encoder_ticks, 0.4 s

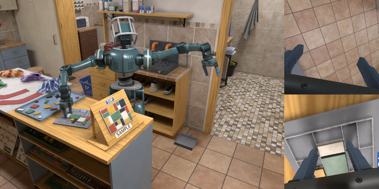R joints 76 54 -82 73 -97 84 122, 532 -389 895, 0 0 -100, -98 22 0, 58. L joints -23 116 25 57 94 -88 -81, 417 693 1183, 13 34 -93, 85 45 28, 110. Torso joints 408. Base. Camera 1945 214 1756, -90 -2 -44, -3 100 0
2911,2660,1112,2879,946,3006,3434,58,1785,3366,2331,2697,3121,1048,1121,110,408,0,0,2048

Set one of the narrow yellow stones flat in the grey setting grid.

2914,2756,1126,2970,957,3024,3478,50,1786,3365,2331,2698,3120,1048,1122,110,408,0,0,2048
